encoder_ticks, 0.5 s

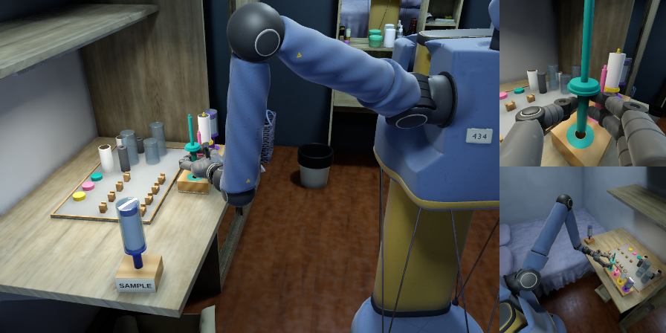R joints -40 132 -53 123 -70 -2 2, -65 -876 992, -89 -42 -17, -43 90 1, 14, tips 0 -18 176, 15 19 178, -15 18 177. Torso joints 616. Base. Camera 1242 -714 1658, -88 1 -48, 3 100 -2
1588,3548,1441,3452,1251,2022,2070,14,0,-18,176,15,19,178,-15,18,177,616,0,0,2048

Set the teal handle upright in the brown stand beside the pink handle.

1581,3529,1455,3444,1248,2015,2088,0,0,10,161,15,-5,168,-15,-4,167,616,0,0,2048
